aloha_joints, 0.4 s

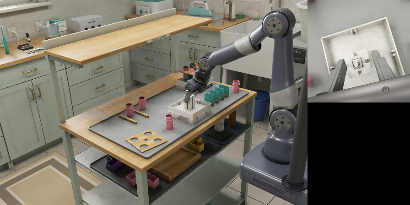R joints -8 16 103 -8 34 13, 512 31 97, 47 0 -88, 2 -100 0, 48. Torso joints 367. Base. Camera -414 1158 761, 65 -63 -42, -71 -70 -5
[-0.143, 0.282, 1.796, -0.141, 0.588, 0.220, 0.43, 0.367, 0.000, 0.000, 0.000]

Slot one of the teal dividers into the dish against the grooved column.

[-0.140, 0.196, 1.798, -0.124, 0.672, 0.197, 0.43, 0.367, 0.000, 0.000, 0.000]
